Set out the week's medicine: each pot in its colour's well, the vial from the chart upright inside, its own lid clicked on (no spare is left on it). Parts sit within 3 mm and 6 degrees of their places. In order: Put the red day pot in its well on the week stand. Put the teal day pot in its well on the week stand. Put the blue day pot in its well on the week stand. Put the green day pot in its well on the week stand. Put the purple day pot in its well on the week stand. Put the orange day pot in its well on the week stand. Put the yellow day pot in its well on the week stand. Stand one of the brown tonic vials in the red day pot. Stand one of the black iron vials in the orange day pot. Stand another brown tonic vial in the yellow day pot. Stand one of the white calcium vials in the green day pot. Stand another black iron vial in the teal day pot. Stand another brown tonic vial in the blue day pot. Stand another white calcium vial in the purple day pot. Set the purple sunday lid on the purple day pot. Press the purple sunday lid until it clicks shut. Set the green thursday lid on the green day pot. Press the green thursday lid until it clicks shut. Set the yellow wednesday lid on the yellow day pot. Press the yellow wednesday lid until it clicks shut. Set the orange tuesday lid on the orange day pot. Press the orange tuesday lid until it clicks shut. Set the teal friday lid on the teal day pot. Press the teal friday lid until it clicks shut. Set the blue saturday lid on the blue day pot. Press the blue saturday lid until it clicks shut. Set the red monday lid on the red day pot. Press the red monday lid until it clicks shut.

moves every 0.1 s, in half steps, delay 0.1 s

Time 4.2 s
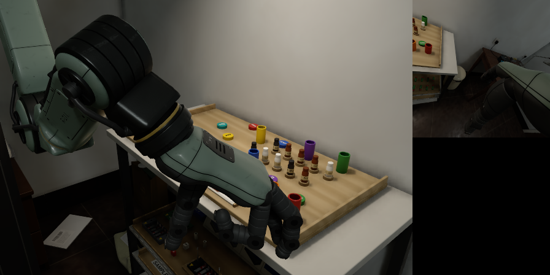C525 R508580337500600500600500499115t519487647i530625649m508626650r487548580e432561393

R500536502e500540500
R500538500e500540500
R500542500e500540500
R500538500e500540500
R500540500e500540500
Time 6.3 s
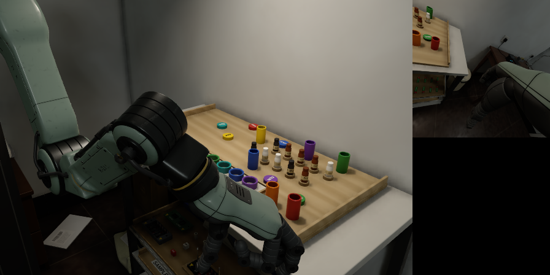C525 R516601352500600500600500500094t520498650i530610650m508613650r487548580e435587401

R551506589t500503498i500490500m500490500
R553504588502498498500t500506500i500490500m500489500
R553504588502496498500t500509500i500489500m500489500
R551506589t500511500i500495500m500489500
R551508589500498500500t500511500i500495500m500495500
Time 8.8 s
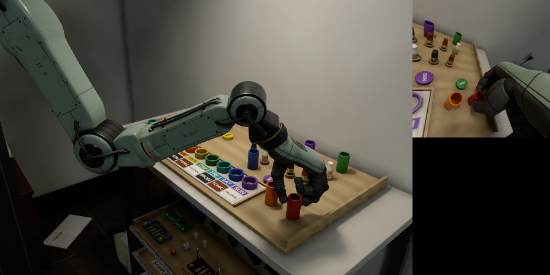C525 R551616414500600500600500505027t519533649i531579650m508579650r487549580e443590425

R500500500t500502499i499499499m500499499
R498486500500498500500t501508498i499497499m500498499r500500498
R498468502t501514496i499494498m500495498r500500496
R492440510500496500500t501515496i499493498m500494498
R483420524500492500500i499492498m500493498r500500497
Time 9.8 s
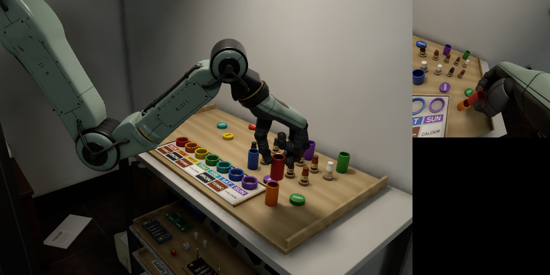C525 R541596429501600500599499514023t520535648i531577650m508577649r487549572e442590429

R436502588500490502500r500501497
R434502589500490502500
R435502591502490502500
R435500591502490502500r500501498
R434500589500490502500
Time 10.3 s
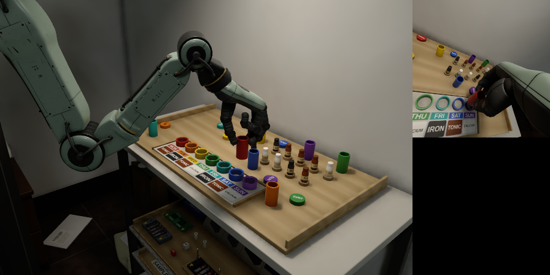C525 R524596450501600499598499522023t520535648i531577650m508577649r487551569e429595437

R436502587500490502500
R436502588502490502500
R436500588502492502500
R436502588500492502500
R436506588500490502500
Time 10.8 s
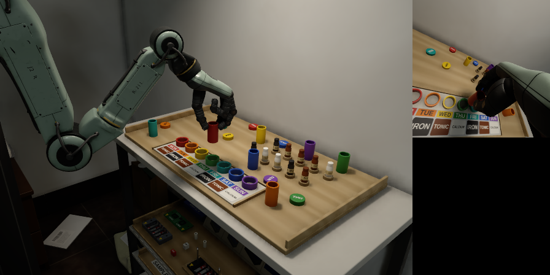C525 R504596477501600500595500531023t520535648i531577650m508577649r486552567e418597441

R436510588502490502500
R438518586502490502500
R441528581502490502500
R453538562502492500500
R471540542502494500500
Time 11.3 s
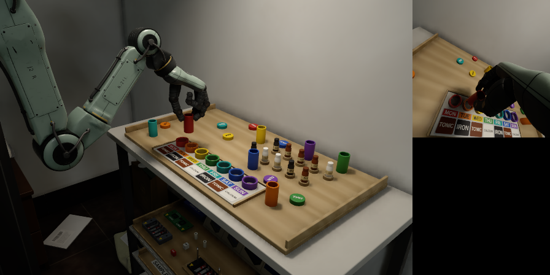C525 R486600500500600500592500539023t520535648i531577650m508577649r486552567e410598442

R485534522500494502500
R495524507
R500514500
R500508500502500500500
R500504500
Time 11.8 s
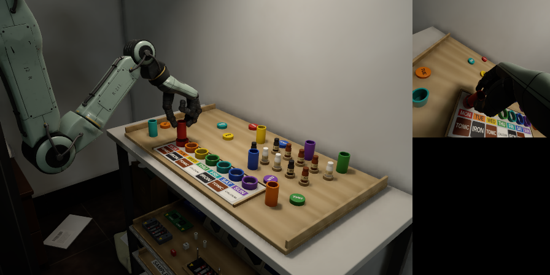C525 R482608506500600499590500543023t519535648i531577650m508577649r486552567e406599439

hold
hold
hold
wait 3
R500504502
R502508502
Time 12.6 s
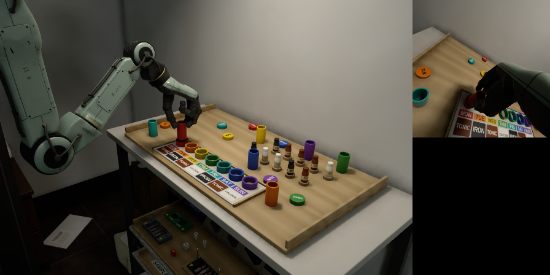C525 R482609506500600500590500543023t519535648i531577650m508577649r486552567e405599438

R502514500
R500516500
R498512500
hold
R500500500
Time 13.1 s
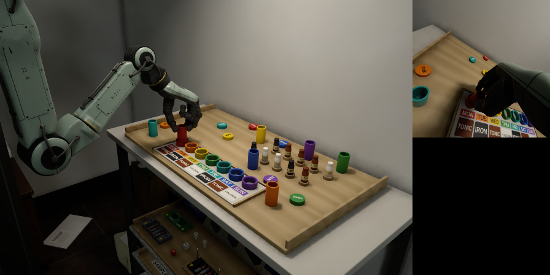C525 R482612507500600500590500543023t519535648i531577650m508577649r486552567e404599437

hold
R500500500t501510498i499495499m500495499
R500508500t500504499i500498499m500498499
R500514500t500499500i500501500m500500499
R500514498m500501500
R500508500i500501500m500501500
R500504500t500499500i500501500m500501500
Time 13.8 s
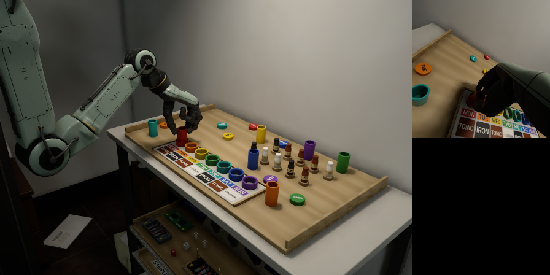C525 R482615506500600500590500543026t519533648i531578650m508578649r486552567e403599436

R500498500t500497500i500503500m500503500
R500486500t500493500i500507500m500508500r500499504
R500470502t500493500i500507500r500498506
R492452508500498500500t500496500r500499506
R475444518r500499507
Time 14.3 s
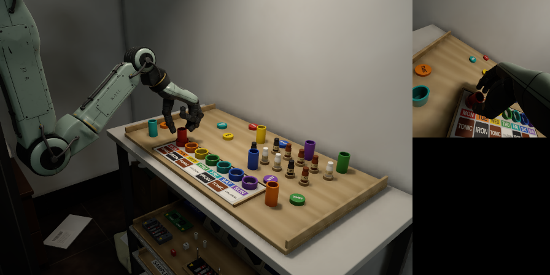C525 R482613507500600500590500543037t519528648i531583650m508584649r487551569e404599437

R452458540500498500500r500499506
R429482557498496500500r500499505
R419500566
R421508565500496502500
R434518552
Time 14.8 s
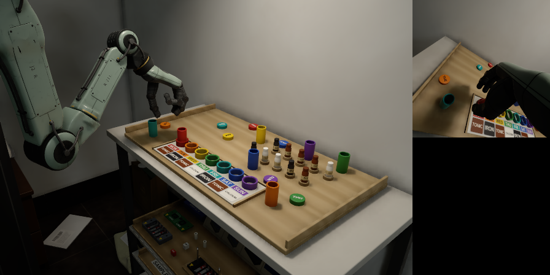C525 R467603518501600499589499545042t519525648i531586650m508587649r487549579e406598442

R453526537
R474526520500498502500
R490520509
R498512500
R500508500
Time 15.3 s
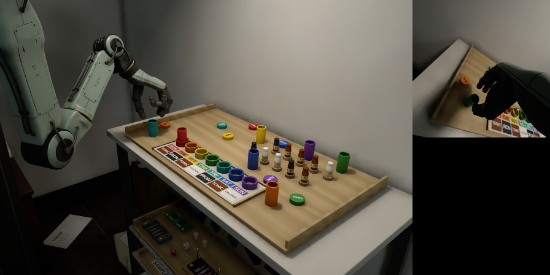C525 R456609527500600499588500547042t519525648i531586650m508587649r487549579e405598442

hold
hold
hold
R500508500t500503500i499496500m500497500
R500518500t500504500i499495500m500496500
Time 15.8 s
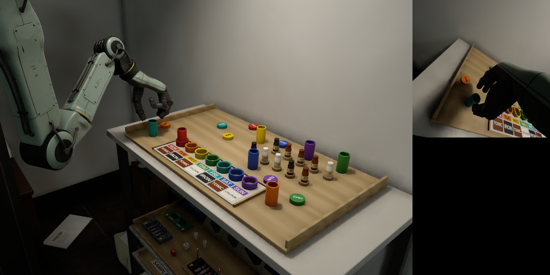C525 R456610527500600500588500547042t519526648i531586650m508587649r487549579e404599441

R500524500t500504500i500495500m500496500
R500526500t500503500i500495500m500496500
R500520500t500503500i500495500m500496500
R500512500t500503500i500495500m500496500
Rt500503500i500495500m500496500
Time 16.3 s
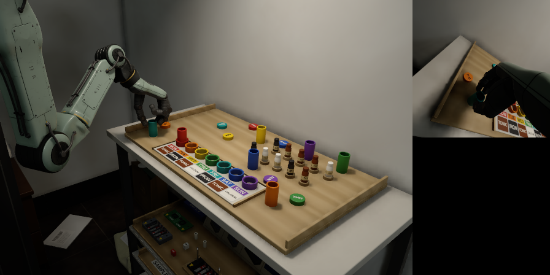C525 R456616527500600500588500547028t519531648i531578650m508580649r487549579e403599438

R500500500t500504500i500495500m500496500
R500486498t500499500i500500499m500496500
R501470496i500501499m500496500
R511448487t501504499i500496499m500500499
R525432476t501512498i499493499m500499499r500500498
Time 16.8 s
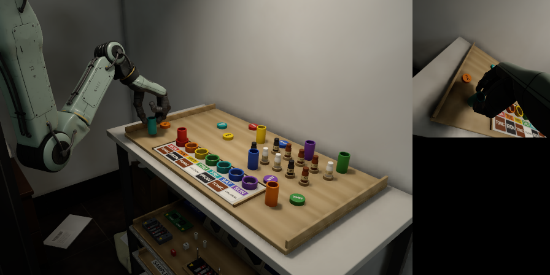C525 R456612526500600500588500547026t519530649i531576650m508575650r487549579e404599439

R542434458t501514497i499492499m500497498r500500496
R554448440500500500500t501514497m499495498
R564464430t502514497i498491497m499494498r500500497
R567478425t502515496r500500497
R567488425i498491497r500500497
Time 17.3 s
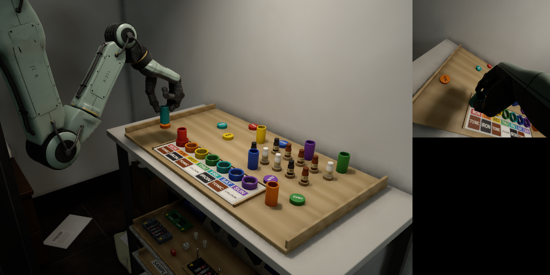C525 R468598514500600501588500547022t519534648i531574650m508575649r487549575e407598443

R567494427r500501497
R569498425r500501497
R571500424
R569502425r500501497
R569502425
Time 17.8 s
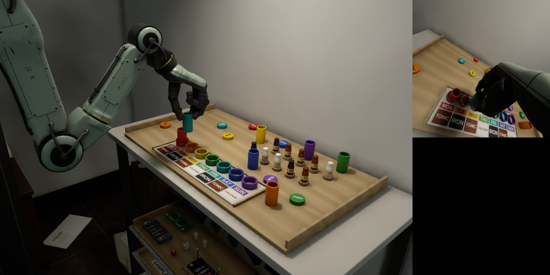C525 R490597491499600501588500547022t518534648i531574650m507575649r487550570e411598441

R569506425
R567512427i499490497r500501499
R566522430
R559532435
R545536453
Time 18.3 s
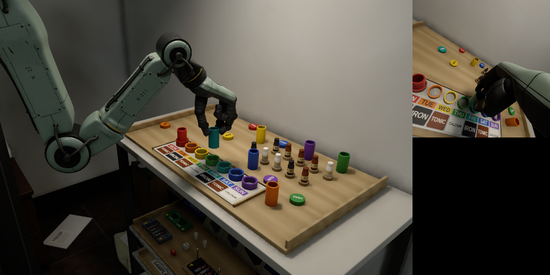C525 R509601471499600501588500547021t518534648i531574650m508575649r487551568e419597439

R526536471
R511530487
R503520495
R500512500
R500508500
